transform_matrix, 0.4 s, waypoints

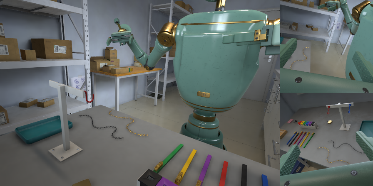R 266 -441 1116, 82 46 -35, 44 -89 -14, 110. L 380 95 1121, -27 -96 -11, -96 27 1, 110. Camera 946 112 1085, -82 -50 -27, -53 85 4
right matrix: 0.371 0.439 0.818 0.266 0.042 -0.888 0.458 -0.441 0.928 -0.136 -0.347 1.116; gripper: 0.110
left matrix: -0.019 -0.964 -0.266 0.380 -0.105 0.266 -0.958 0.095 0.994 0.010 -0.106 1.121; gripper: 0.110

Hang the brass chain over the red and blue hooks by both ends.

right matrix: 0.371 0.439 0.818 0.266 0.042 -0.888 0.458 -0.440 0.928 -0.136 -0.347 1.105
left matrix: -0.019 -0.964 -0.266 0.381 -0.105 0.266 -0.958 0.095 0.994 0.010 -0.106 1.110
